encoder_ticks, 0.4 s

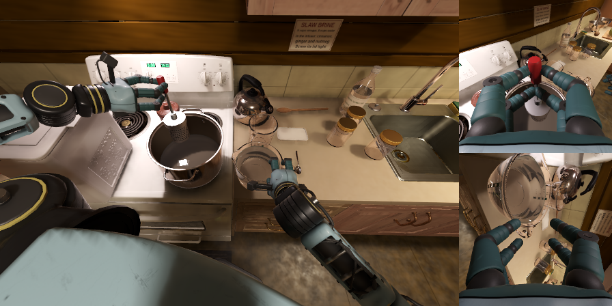R joints 21 21 -62 127 -8 -83 48, 424 14 209, 72 26 -64, 60 23 77, 44, tips 18 -30 131, 19 30 131, -19 30 131, -19 -30 131. L joints 75 130 -85 139 143 -13 36, 416 373 395, 89 -32 -34, -33 -94 0, 11, tips 21 13 129, 19 -14 130, -19 -5 126, -19 5 126. Torso joints 913. Base. Head 25 54. Camera 116 27 690, 53 25 -81, 42 -91 0
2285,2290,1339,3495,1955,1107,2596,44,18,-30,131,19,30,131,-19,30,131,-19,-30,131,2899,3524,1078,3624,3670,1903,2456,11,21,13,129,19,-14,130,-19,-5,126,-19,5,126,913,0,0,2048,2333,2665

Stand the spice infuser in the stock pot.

2283,2297,1343,3498,1959,1112,2596,44,19,-30,132,19,30,132,-19,30,132,-19,-30,131,2887,3524,1088,3631,3668,1913,2464,0,20,-15,112,14,29,95,-19,27,100,-19,-27,100,914,-28,45,2045,2333,2665
